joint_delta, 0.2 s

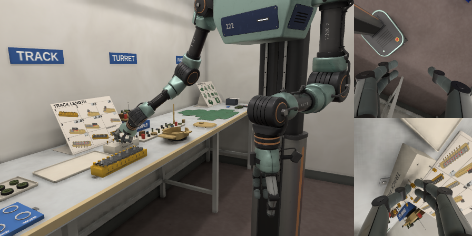R joints -7 29 58 -28 -52 64, 317 -666 66, 8 -77 -64, 71 -41 57, 5, tips 0 -12 145, 12 11 147, -12 10 147. L joints -13 -1 101 -1 -91 -131, 334 234 103, -4 1 -100, 65 76 -2, 62, tips 0 40 146, 12 -39 147, -12 -39 147. Torso joints 945. Base. Camera 861 568 441, -59 -78 -20, -80 61 -3

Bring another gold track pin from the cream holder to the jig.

R500500500500500500495t500505500i500495500m500495500 L500500500500500500499t500500500i500501500m500500500 B500500500
